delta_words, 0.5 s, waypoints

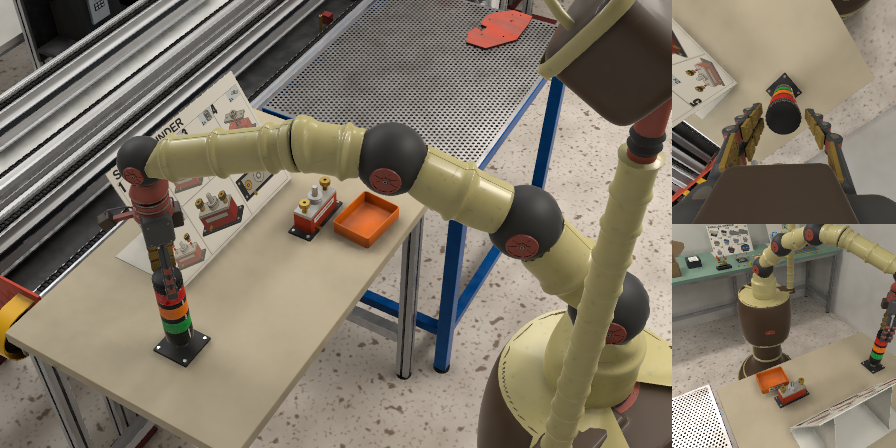R -332 1173 1069, -1 100 0, 34 0 -94, 68. Base. Camera 1383, -1 70 72, 100 2 0

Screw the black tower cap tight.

R right 0 ccw 60 B500500500
